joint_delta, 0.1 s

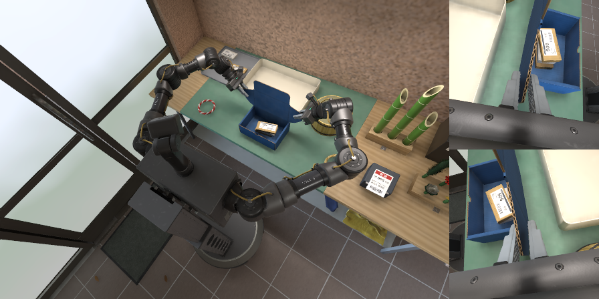R joints 90 41 -87 79 -61 32 -130, 619 -196 174, 3 70 -71, 100 -5 0, 14. L joints 92 29 -90 71 -58 34 -130, 633 106 173, -4 -71 -70, -100 5 0, 14. Torso joints 684. Base. Camera -74 -412 1217, 30 37 -88, 53 -83 -17

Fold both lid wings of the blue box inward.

R500500500500500500500497 L500501500501500500500498 B500500500
